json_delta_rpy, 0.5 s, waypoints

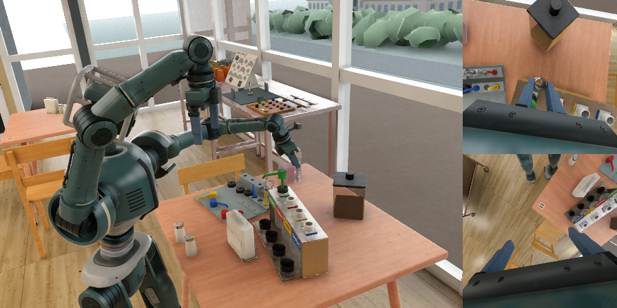R 406 -94 1466, 0 0 -100, 0 100 0, 110. L 530 506 1111, 34 23 -91, 55 -83 0, 23. Base. Camera 788 -996 1804, -31 87 -38, 95 30 -8

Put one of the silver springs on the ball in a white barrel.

{"left": {"position": {"x": 81.8, "y": -172.9, "z": 27.8}, "rotation": {"roll": -0.1, "pitch": 0.3, "yaw": -3.1}, "grip": 0.20}, "base": {"forward": -0.2, "left": 0.0, "turn_left": 0.0}}
